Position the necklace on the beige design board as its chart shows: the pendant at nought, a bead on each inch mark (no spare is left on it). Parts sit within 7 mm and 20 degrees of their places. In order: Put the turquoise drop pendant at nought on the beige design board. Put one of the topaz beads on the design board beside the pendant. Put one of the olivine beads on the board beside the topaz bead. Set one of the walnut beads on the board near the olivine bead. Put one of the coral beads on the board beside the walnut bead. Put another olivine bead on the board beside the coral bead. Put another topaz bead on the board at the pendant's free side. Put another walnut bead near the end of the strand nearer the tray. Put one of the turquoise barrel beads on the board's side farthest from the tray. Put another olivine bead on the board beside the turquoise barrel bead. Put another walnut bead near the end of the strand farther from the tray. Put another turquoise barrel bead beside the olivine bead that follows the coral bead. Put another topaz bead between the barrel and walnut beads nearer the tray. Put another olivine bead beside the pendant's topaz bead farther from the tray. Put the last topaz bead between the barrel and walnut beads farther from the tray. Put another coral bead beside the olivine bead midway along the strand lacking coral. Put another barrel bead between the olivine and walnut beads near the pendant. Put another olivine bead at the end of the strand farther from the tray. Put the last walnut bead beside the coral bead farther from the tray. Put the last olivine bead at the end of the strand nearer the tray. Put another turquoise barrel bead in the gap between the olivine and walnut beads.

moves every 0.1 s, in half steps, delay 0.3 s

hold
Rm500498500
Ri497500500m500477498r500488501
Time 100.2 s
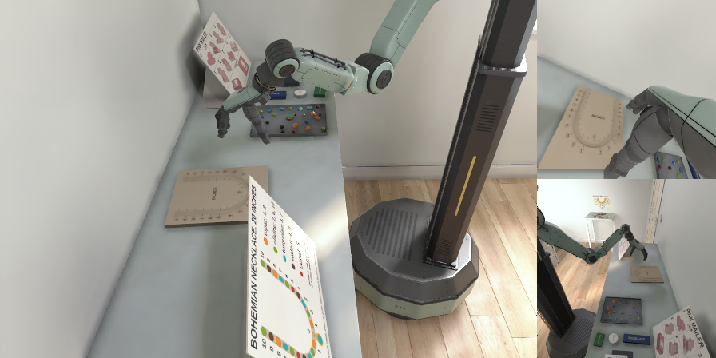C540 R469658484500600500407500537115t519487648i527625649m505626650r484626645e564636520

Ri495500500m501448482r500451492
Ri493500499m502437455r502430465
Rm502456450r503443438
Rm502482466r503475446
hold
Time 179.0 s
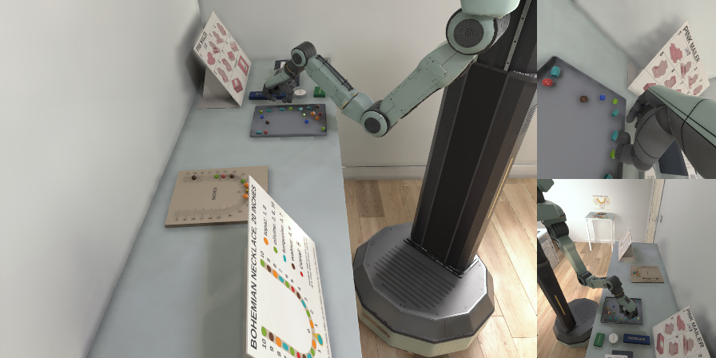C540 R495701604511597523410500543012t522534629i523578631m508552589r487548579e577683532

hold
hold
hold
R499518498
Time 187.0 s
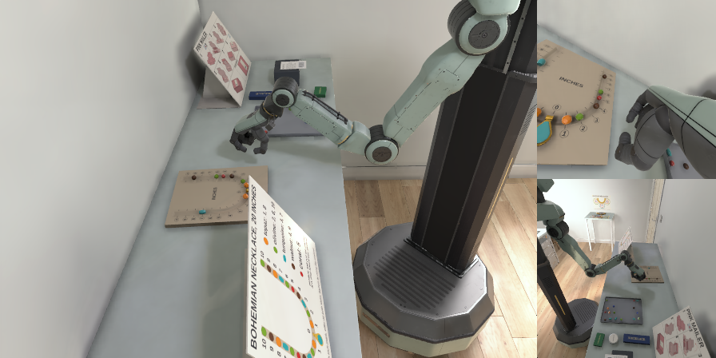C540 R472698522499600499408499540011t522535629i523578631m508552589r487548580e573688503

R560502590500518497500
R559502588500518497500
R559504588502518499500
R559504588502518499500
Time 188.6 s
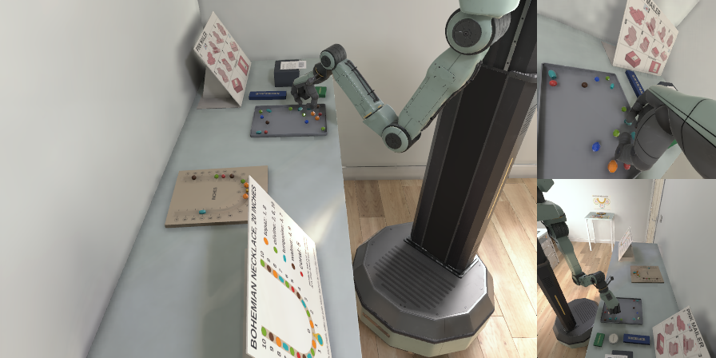C540 R519701591500600499438500578011t522535629i523578631m508552589r487548580e593692521

hold
hold
R494518495
R488536491
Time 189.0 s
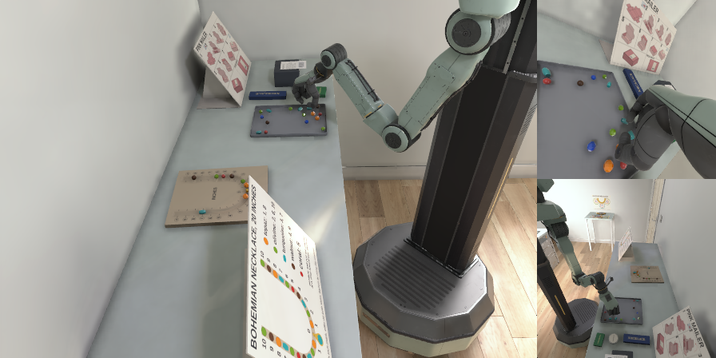C540 R520701592500600500438500579011t522535629i523578631m508552589r487548580e593692521

R491542492
R496536495t500501500i500498500
R500526497t500505500i500494500
R500516500
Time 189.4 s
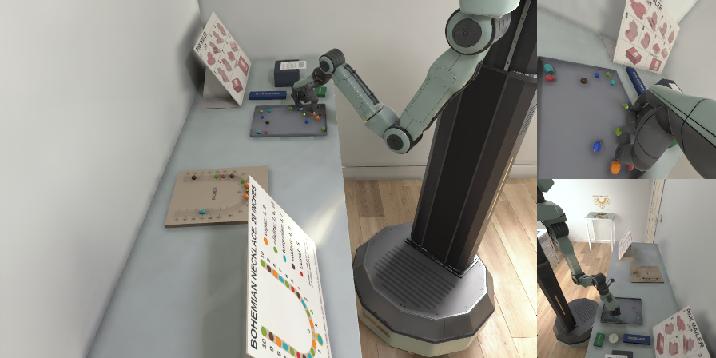C540 R518708591501600500438500579011t522535629i523578631m508552589r487548580e594693519

R500508500i501494500
Ri501494500
Rt500501500i501494500
Rt500502500i500494500
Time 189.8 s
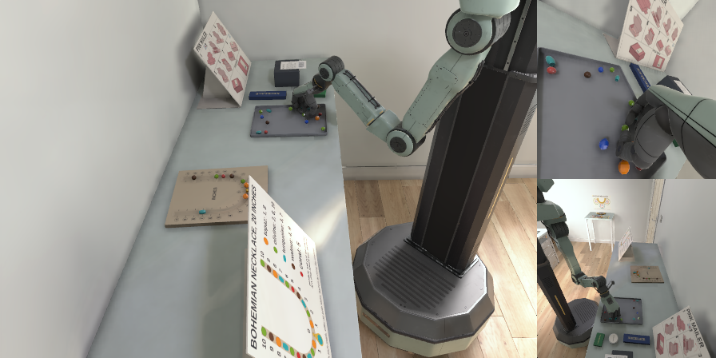C540 R518712591500600500438500579005t522539629i524573631m508552589r487548580e596694518

Rt500499499i500499499
Rt501502498i501497497m500500498r500500498
Rm500500496r500500496
Rt501504499i501497499
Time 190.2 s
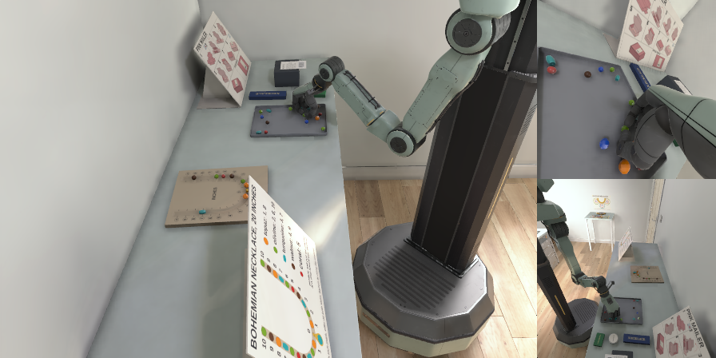C540 R518712591500600500438500579001t522539629i524567632m508552589r487548580e596694517

R500498500m500500496r500500496
R500490500t500504499m500500496r500500497
R499478498i500496498m500500496r500501497
R494464492
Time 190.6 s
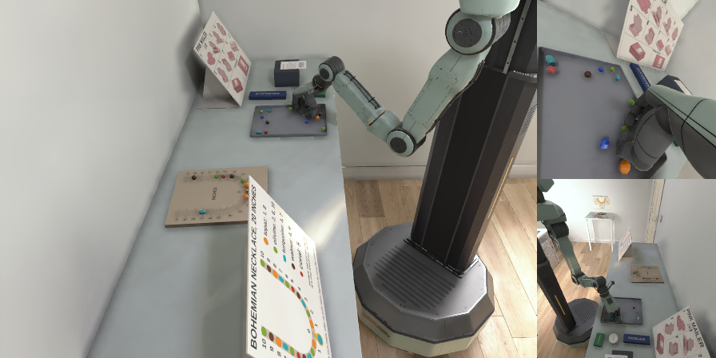C540 R518712591500600500438500579002t523539629i525567631m508553585r487548576e596694517

R486454478
R472460453t500503499i501497499r500501499
R457470430500498500500m500500501
R449478416r500500501
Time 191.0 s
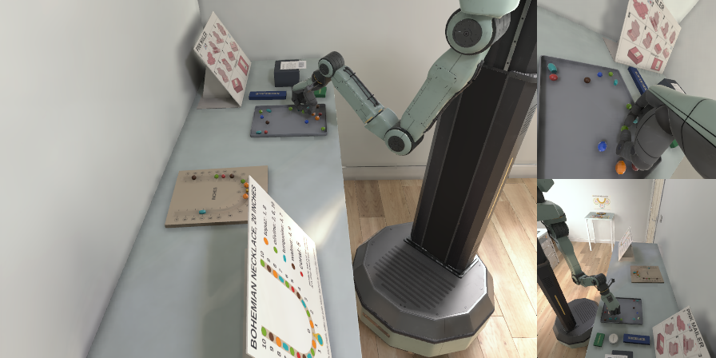C540 R517704589500600500438500579001t523539629i524567631m508553581r487549572e593693519

R444484409500498500500i500497498
R443490408i500496498
R443494408497498500500m500500499r500500499
R444496409497496500500
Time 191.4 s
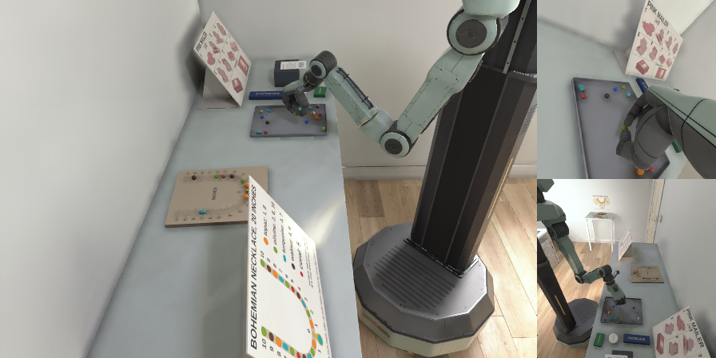C540 R508700573500600501438499578001t523540629i525567632m508553582r487550573e590693515

R444496409
R443498408r500500499
R443498408500498500500
R444500407
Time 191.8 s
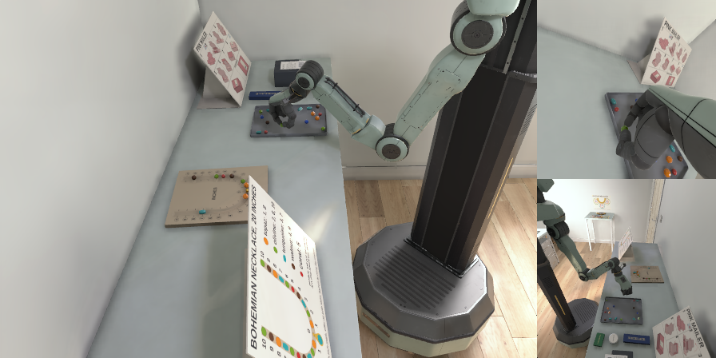C540 R495698553500600500436500577001t523539629i524567631m508553581r487550572e584692509

R444500407498498501500
R443498408498496501500
R443498408
R444500409
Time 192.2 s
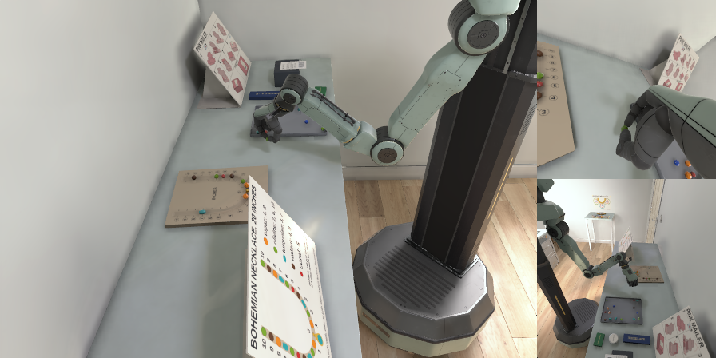C540 R482698532500600501436500576001t523539629i524567631m508553581r487550571e576689502

R443500408498498501500
R443500408
R444500407498496501500
R446502408
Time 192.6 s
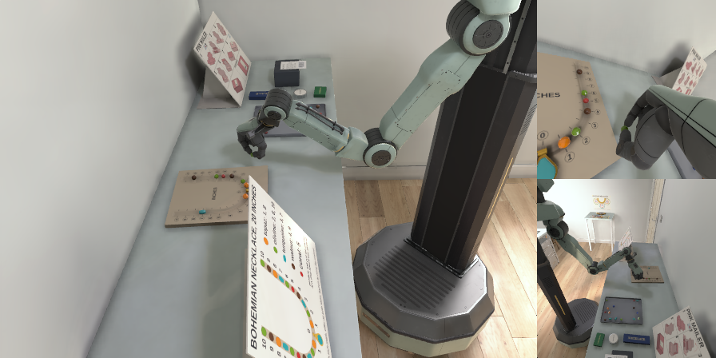C540 R469698511500600501435500576001t523539629i524567631m508553581r487550571e567685495

R444502409
R443502408500498503500
R444506409
R446512413498498501500
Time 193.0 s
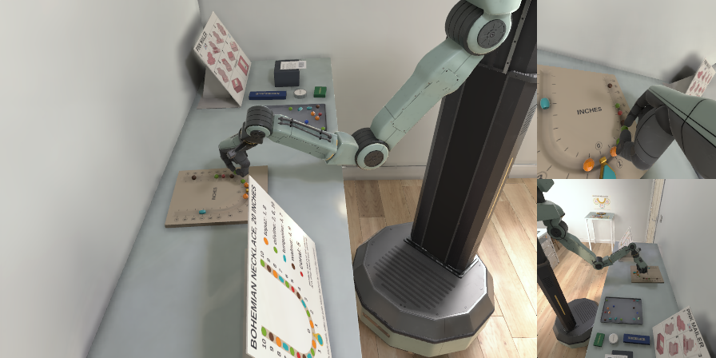C540 R456698490501600500433500574001t523539629i524567631m508553581r487550571e558678486

R451518419
R463528441500498503500
R477538462500498503500
R488536481
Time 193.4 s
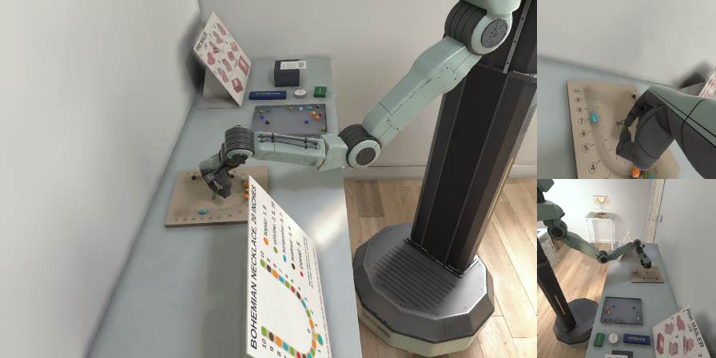C540 R444701470501600500432500574001t523539629i524567631m508553581r487550571e548668475

R498528497t499503499i500497498
R500520503t500501500i500499500
R500514503t500499500i500501500
hold
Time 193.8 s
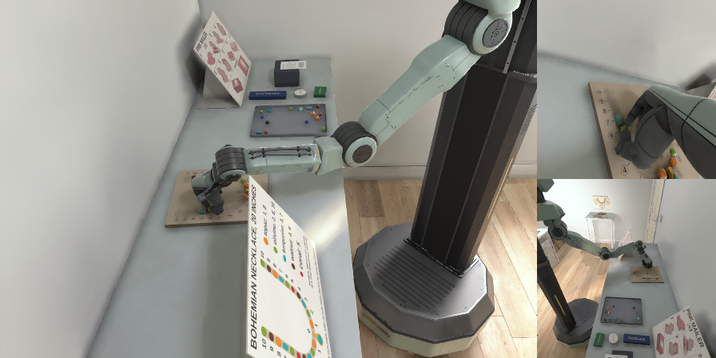C540 R439708463500600501432500573001t523539629i524567631m508553581r487550571e544662470

Rt501498500i500501500
Ri500501500
Rt500497500i499503500
Rt500494500i499508500m500500503r500499502
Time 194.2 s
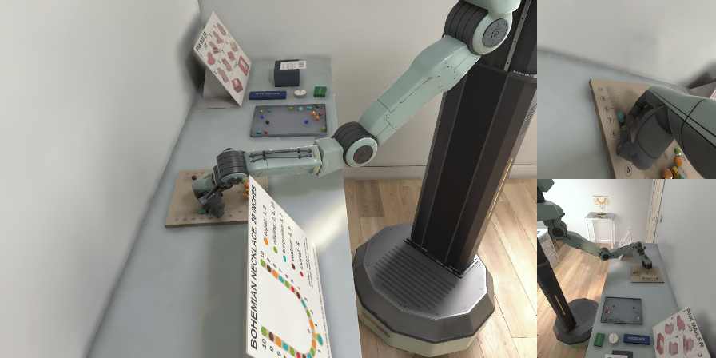C540 R439710463500600500432500573003t522539629i524568632m508553581r487550571e545662471

Ri499509499m500500506r500499505
Rt499498500m500500506r500499506
Rm499500505r500500505
Rt500502500r500500503
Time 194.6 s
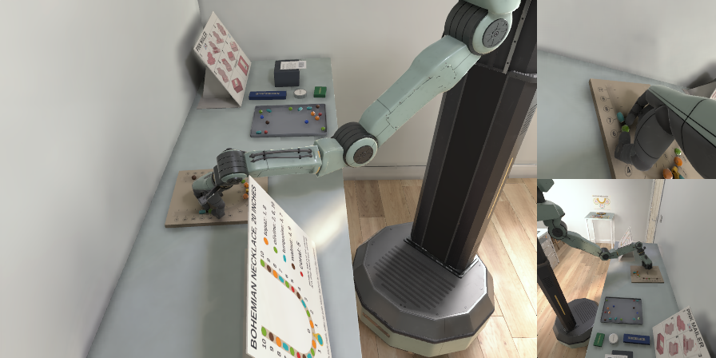C540 R439710463500600500432500573010t523534629i524574632m508552582r487549573e545662471

R500490500m500500502r500500502
R501480502t500501500
R505470514
R512464529
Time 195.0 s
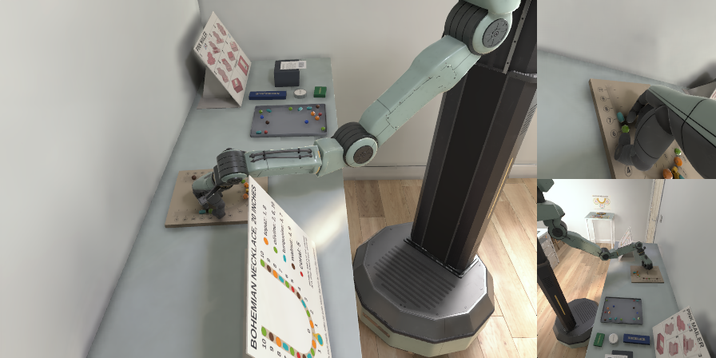C540 R439710463500600500432500573013t522534629i523578631m508552589r487549579e545662471

R520468553500498500500
R527478575
R532486589500498497500
R534490595
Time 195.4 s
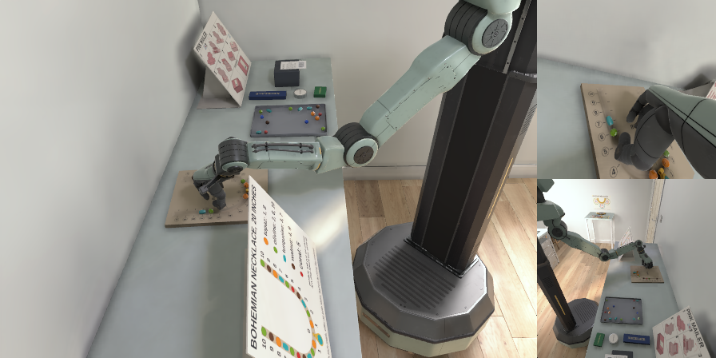C540 R441703468499600500431499573012t522534629i523578631m508552589r487549579e546664472

R535494596500498500500
R535494596500498500500
R535496596502498499500
R535498596
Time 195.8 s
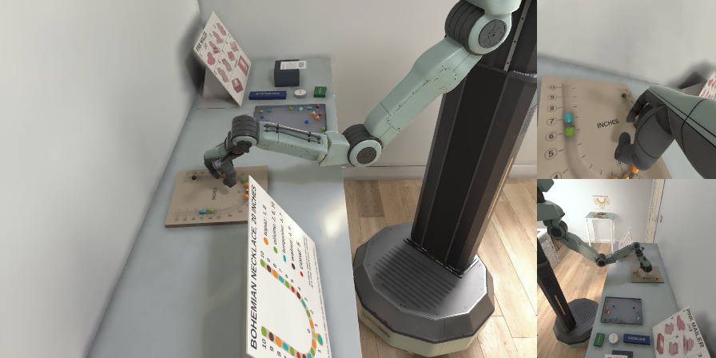C540 R448700488500600500430500572012t522534629i523578631m508552589r487549579e551672482

R535498596
R534498595500498500500
R535500596
R535500596502498499500
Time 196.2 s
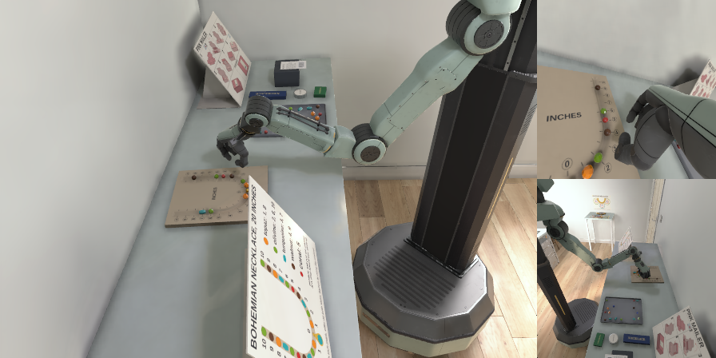C540 R456699509499600500429499571012t522534629i523578631m508552589r487549579e558679492

R534500595
R534500595500498500500
R535504596
R535504596
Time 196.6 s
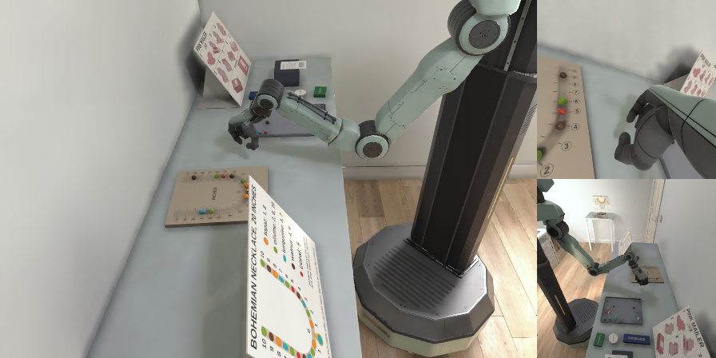C540 R464699531500600500428500569012t522534629i523578631m508552589r487549579e564683502

R535502596502498499500
R535502596
R535504596500498500500
R534506592
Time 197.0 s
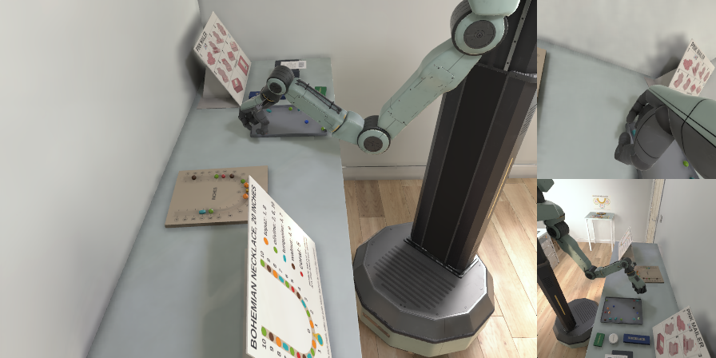C540 R472700553500600500427500568012t522534629i523578631m508552589r487549579e568684511

R532504581
R525504569501498502500
R517504550
R511502532
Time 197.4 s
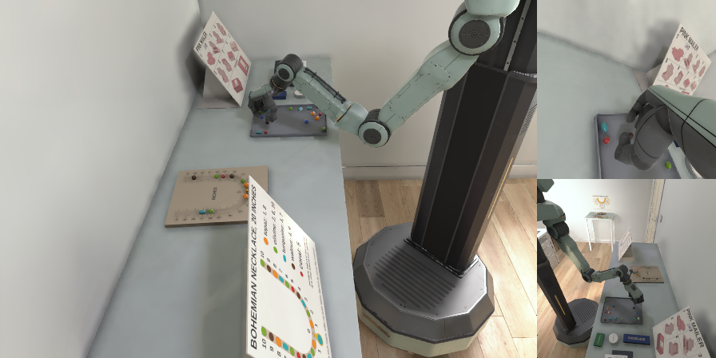C540 R480701574500600500426500567012t522534629i523578631m508552589r487549579e572684520

R506500515
hold
hold
hold
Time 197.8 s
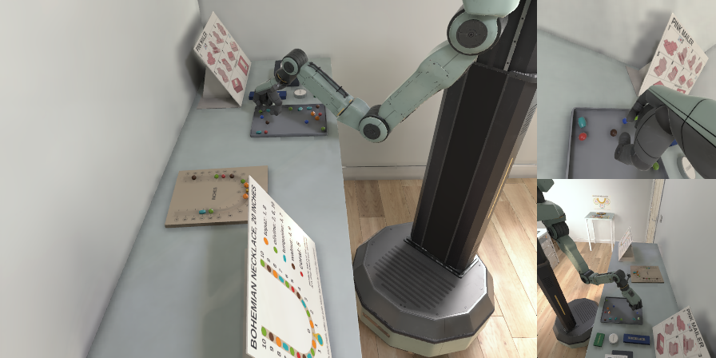C540 R483701584499600500425500566012t522534629i523578631m508552589r487549579e574683525

hold
R495518494
R492536489500500497500
R493542490
R495536496t500501500i500498500
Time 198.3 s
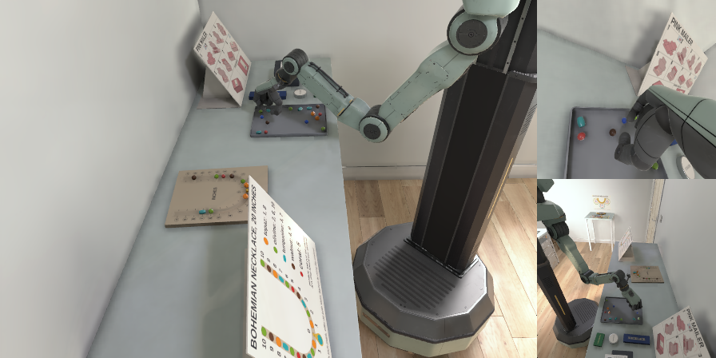C540 R484701584499600500425499567012t522534629i523578631m508552589r487549579e574683525

R500528500t500505500i501495500
R503516500i501495500
R502508499i501495500
Ri500495500
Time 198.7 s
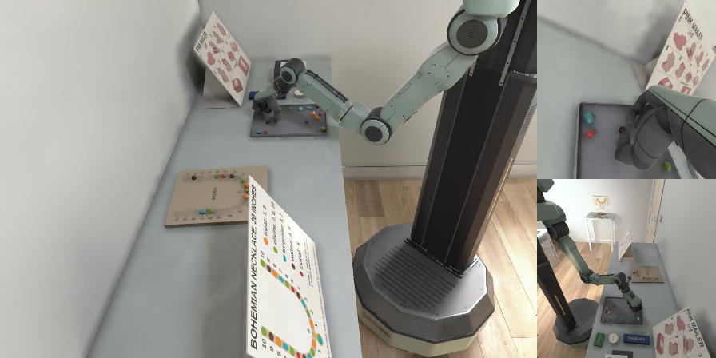C540 R482710582501600500425501567012t522534629i523578631m508552589r487549579e575685523

Rt500501500i500495500
Rt500502500i501495500
Rt500504500i500499500
Rt500501499i500499499
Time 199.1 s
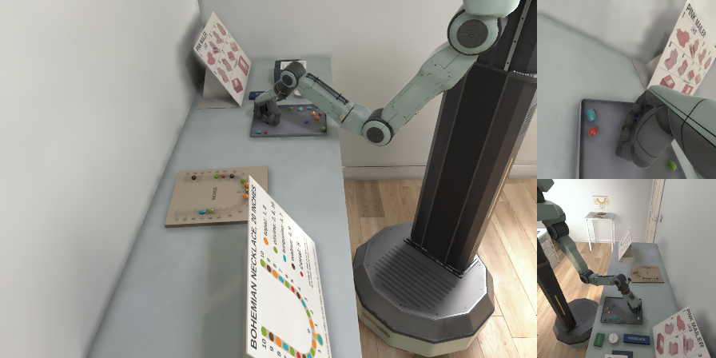C540 R482712582501600500425500567004t522539629i524571631m508552589r487549579e576685523

Rt500502498i500498498m500500497r500500497
Rt500501498m500500496r500500496
R500498500t501503499i501496499
R500490500m500500496r500500497
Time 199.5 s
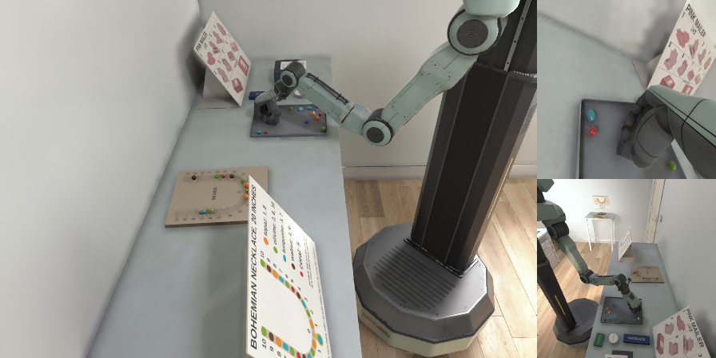C540 R482712582501600500425500567001t522540629i524569631m508552589r487549579e576685523

R499480498m500500496r500500497
R493470488t500503499m500500496r500501497
R487466472500498500500
R473470448500496500500
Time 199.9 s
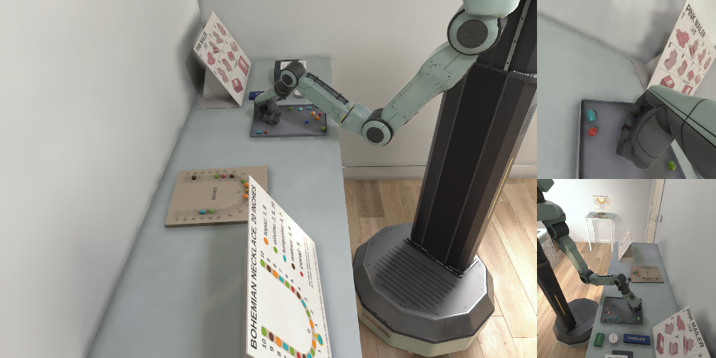C540 R482711582501600500425500567001t523540629i525568631m508552585r487549575e576685523

R462478426500496500500
R455484414500494500500m500501499r500501499
R454488409499494498500
R453490408499494498500
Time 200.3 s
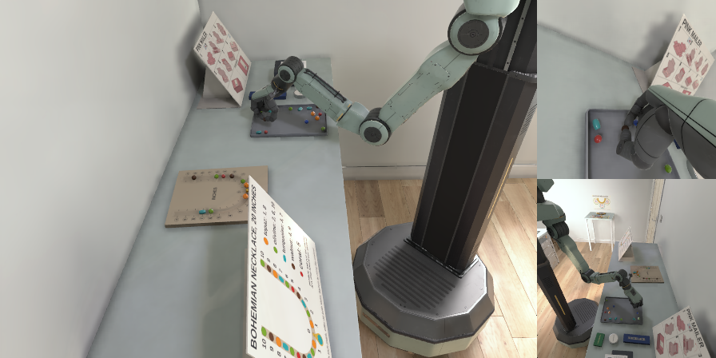C540 R479704575500600500424500566001t522540629i525568631m508552581r487550572e573684521

R451494409500494500500
R451494409498494501500
R453494408498494501500
R453496408500494500500
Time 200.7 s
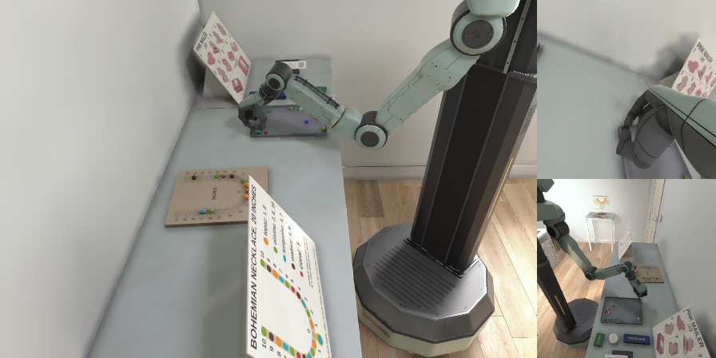C540 R468701556501600500422500562001t522540629i525568631m508553580r487550571e567683514

R453496408500494500500
R451496409498494501500
R454498409498494501500
R454498409500494500500
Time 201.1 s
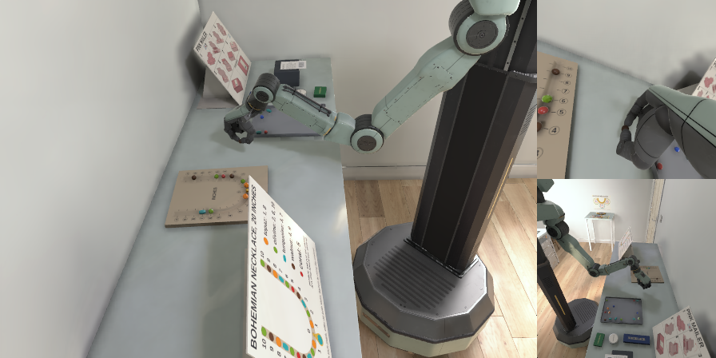C540 R458701535501600500419500559001t522540629i525568631m508553580r487551571e561680506

R453500408500494500500
R453500408498494501500
R452500411500494503500
R452502411500494503500
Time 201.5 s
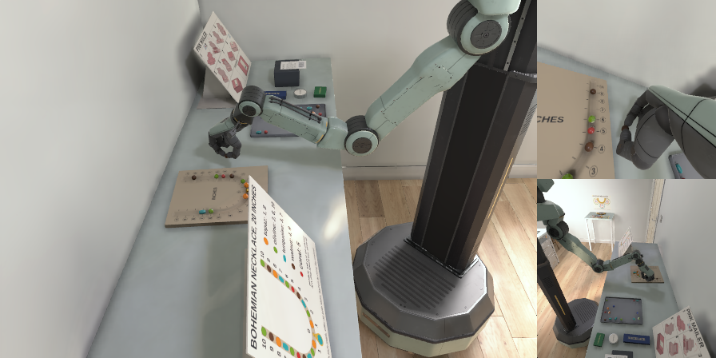C540 R447700514501600500417501555001t522540629i525568631m508553580r487551571e553675498

R453504408500494500500
R453506408500494500500
R454506409500494503500
R456508415500494503500
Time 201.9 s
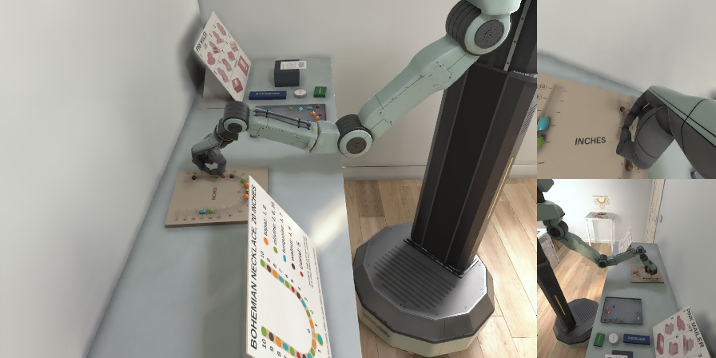C540 R436700494501600500414501551001t522540629i525568631m508553580r487551571e546668489

R459512423498494501500
R466518438
R475524454500498503500
R488528477500498503500
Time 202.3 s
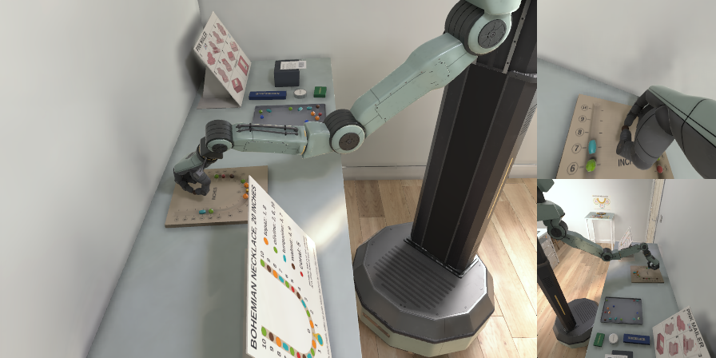C540 R426702474501600501412501547001t522540629i525568631m508553580r487550571e537656479

R495526494t501502499
R500520503t500501500i500499500
R500512503t500499500i500501500
hold
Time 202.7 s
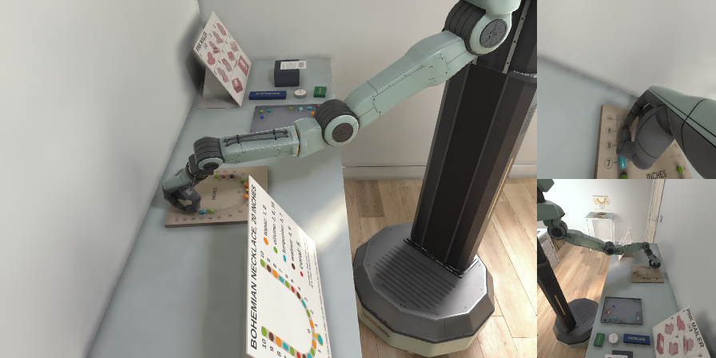C540 R420707463501600501411501545001t522540629i525568631m508553580r487550571e532646474

R500502500t500499500i500501500
Rt500499500i500501500
Rt500497500i500503500
Rt500494500i499508499m500500502r500499502
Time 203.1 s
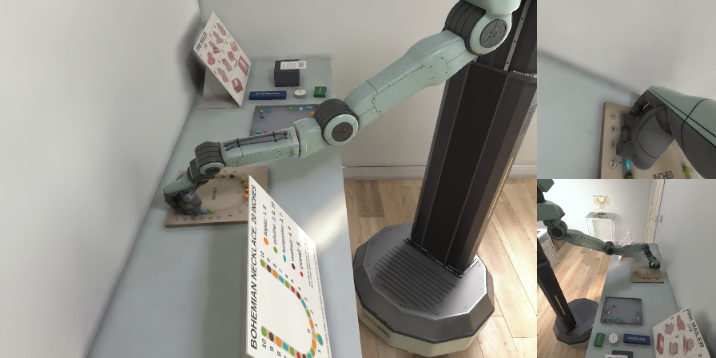C540 R420710463501600500411500545003t522539629i525569631m508553580r487550571e532645474

Ri499508499m500499506r500498505
Rt500498500m500500507r500499506
R500498500t500502500i500498500m500500507r500499506
R500490500t500501500i499500500
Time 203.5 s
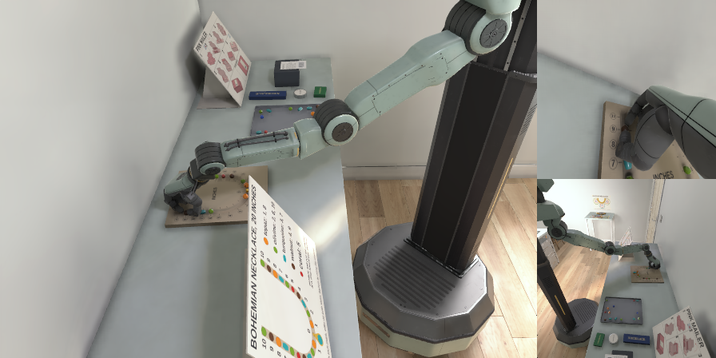C540 R420711463500600500411500545010t522535629i524575631m508553581r487550573e532646474

R501480502t500503499i500498499m500499500r500500501
R506466508t500501500i500499500m500500501r500500501
R514458519t500499500i500500501
R525464536t500502499i500498500m500500499r500500499
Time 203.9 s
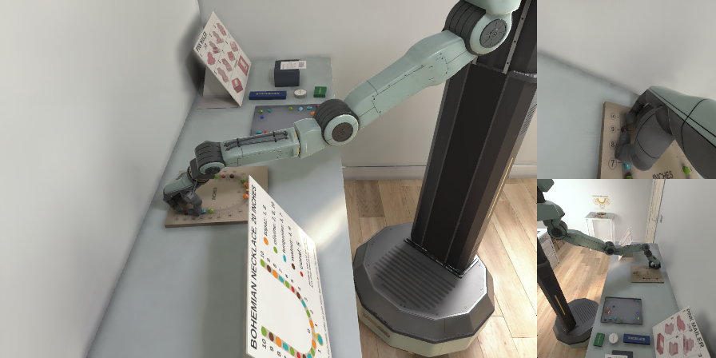C540 R420710463500600500411500545010t522535629i524576630m508553589r487548579e532646474

R534476552t500503499m500499496r500500496
R541484561499502498500t500499500i500499500m499500500r500500499
R550488573t500499501r500500502
R556492583502502499500t500501500i500498500m500500501r500500501
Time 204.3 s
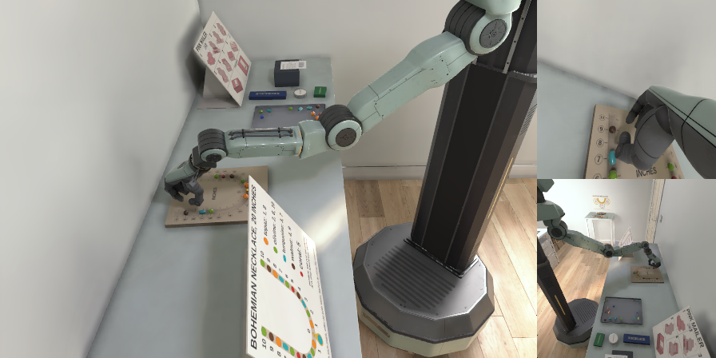C540 R423702468500600500411500545009t522536628i524576631m508553589r487548580e536653477

R559496588502502499500t500499500i500499500m500500501r500500501
R562498591500502497500t500501500i500501500
R560498593500502497500i500501500
R560498593
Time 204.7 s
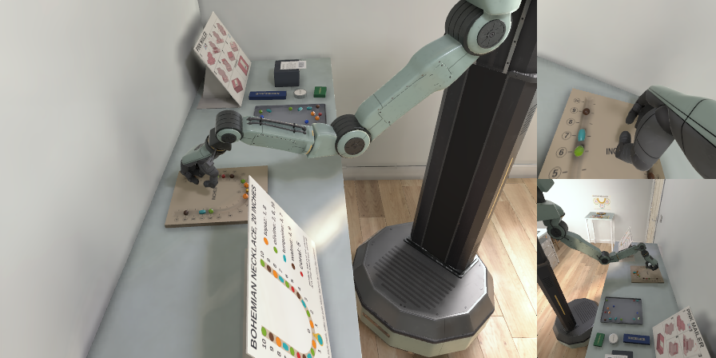C540 R434699483499600500411499546007t522537629i524574631m508552589r487548579e545666485

R562500591500502497500t500501500
R562500591
R562500591500502500500
R562502591500504500500
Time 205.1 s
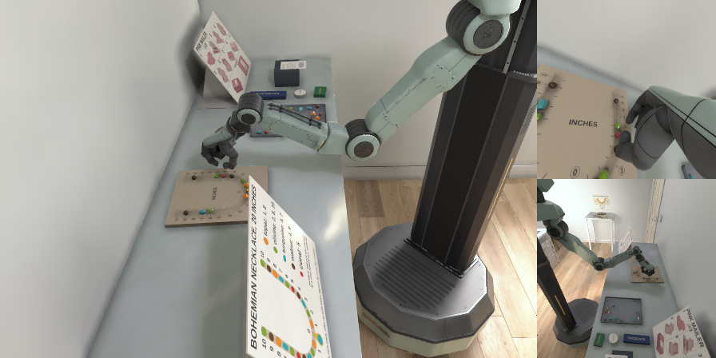C540 R447698503500600500412500547007t522537629i524575631m508552589r487548579e555676494

R562502591
R560500590500502497500
R560500590
R560500590500502497500
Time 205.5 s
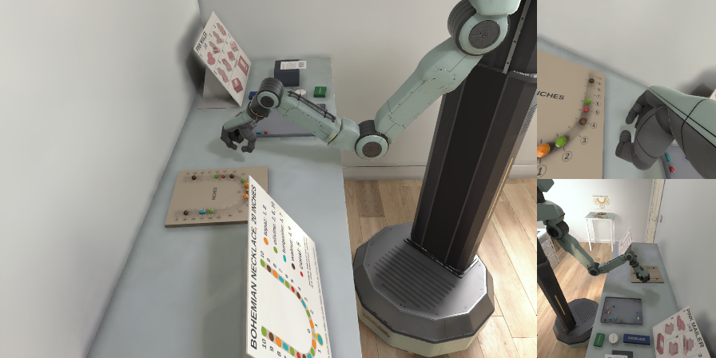C540 R461698523499600500413499549006t522538629i524575630m508552589r487548579e565683503

R560500590
R560502590502502499500
R560502590502504499500
R560504590
